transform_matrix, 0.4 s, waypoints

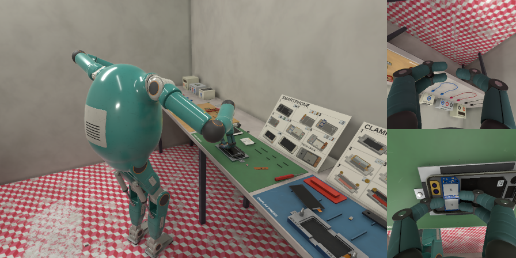R 269 -456 17, 0 -1 -100, -50 -86 1, 23, tips 0 -20 129, 12 20 131, -12 20 130. L 387 383 116, 37 -9 -92, -5 99 -12, 14, tips 0 16 129, 12 -15 131, -12 -15 131. Base. Camera -706 -959 626, 73 54 -42, 59 -81 -2
right matrix: 0.864 -0.503 -0.002 0.269 -0.503 -0.864 -0.006 -0.456 0.001 0.007 -1.000 0.017; gripper: 0.023; thumb: 0.000 -0.020 0.129; index: 0.012 0.020 0.131; middle: -0.012 0.020 0.130
left matrix: -0.926 -0.047 0.375 0.387 -0.087 0.992 -0.091 0.383 -0.367 -0.117 -0.923 0.116; gripper: 0.014; thumb: 0.000 0.016 0.129; index: 0.012 -0.015 0.131; middle: -0.012 -0.015 0.131
base: 0.000 0.000 0.000

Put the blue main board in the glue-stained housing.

right matrix: 0.864 -0.503 -0.004 0.269 -0.503 -0.864 -0.005 -0.456 -0.001 0.006 -1.000 0.017; gripper: 0.029; thumb: 0.000 -0.024 0.130; index: 0.012 0.022 0.131; middle: -0.012 0.022 0.130
left index: 0.012 -0.014 0.131; middle: -0.012 -0.014 0.131
